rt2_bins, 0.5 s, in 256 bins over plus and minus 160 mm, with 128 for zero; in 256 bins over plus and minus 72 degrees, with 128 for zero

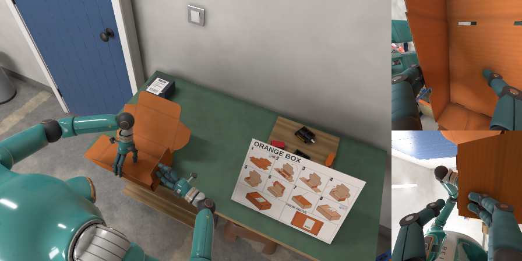R 410 -152 150, 21 97 16, 3 15 -99, 43, tips 0 -31 145, 12 30 147, -12 29 147. L 405 34 41, -37 -8 -92, 93 -3 -37, 100, tips 0 59 145, 12 -58 146, -12 -58 146. Base. Camera -62 -530 1161, 56 27 -79, 44 -90 1

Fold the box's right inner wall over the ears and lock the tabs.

0 130 129 120 128 128 128 164 128 128 128 128 128 128 128 129 128 128 128 128 128 128 128 67 128 117 130 128 133 129 128 133 129 128 128 128
